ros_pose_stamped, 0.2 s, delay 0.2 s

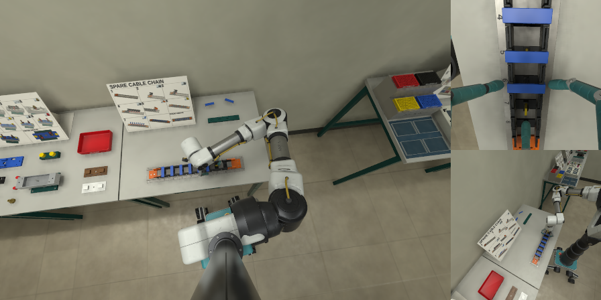R 358 -28 39, -3 -20 -98, 78 -61 9, 80, tips 0 -46 199, 41 24 199, -40 23 199. Base. Camera 34 -21 1094, 34 -10 -93, -28 -96 0
pose: {position: {x: 0.3578, y: -0.0280, z: 0.0391}, orientation: {x: 0.896, y: 0.432, z: -0.058, w: 0.081}}
gripper: {position: 0.0801}
thumb: {thumb_x: 0.0000, thumb_y: -0.0462, thumb_z: 0.1990}
index: {index_x: 0.0406, index_y: 0.0236, index_z: 0.1994}
middle: {middle_x: -0.0400, middle_y: 0.0232, middle_z: 0.1991}
base: {forward: 0.0000, left: 0.0000, turn_left: 0.000}

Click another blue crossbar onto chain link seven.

pose: {position: {x: 0.3798, y: -0.0336, z: 0.0611}, orientation: {x: 0.867, y: 0.489, z: -0.050, w: 0.080}}
gripper: {position: 0.0796}
thumb: {thumb_x: 0.0000, thumb_y: -0.0460, thumb_z: 0.1990}
index: {index_x: 0.0405, index_y: 0.0235, index_z: 0.1993}
middle: {middle_x: -0.0394, middle_y: 0.0229, middle_z: 0.1985}
base: {forward: 0.0000, left: 0.0001, turn_left: 0.000}
